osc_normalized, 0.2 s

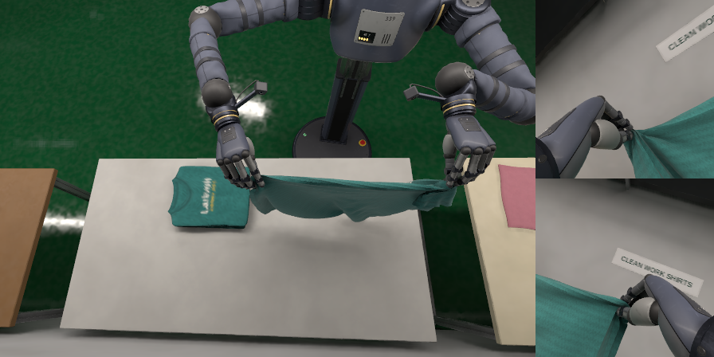R 701 -249 1474, 56 50 -66, 69 16 70, 0, tips 16 43 125, 21 55 127, 2 50 126, -13 47 122, -28 48 109. L 626 168 1472, 70 9 -71, -68 -22 -70, 0, tips 14 -39 125, 21 -52 126, 3 -48 125, -12 -47 122, -28 -49 110. Base. Camera 909 -145 2107, -32 -12 -94, -19 98 -6

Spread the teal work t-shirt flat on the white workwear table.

[0.263, -0.016, -0.003, -0.041, -0.094, -0.085, 1.00, 0.000, 0.000, 0.000, 0.000, 0.000, 0.000, 0.000, 0.000, 0.000, 0.000, 0.000, 0.000, 0.000, 0.000, 0.000, 0.262, -0.010, 0.000, 0.054, -0.074, -0.010, 1.00, 0.000, 0.000, 0.000, 0.000, 0.000, 0.000, 0.000, 0.000, 0.000, 0.000, 0.000, 0.000, 0.000, 0.000, 0.000, 0.000, 0.000, 0.000]
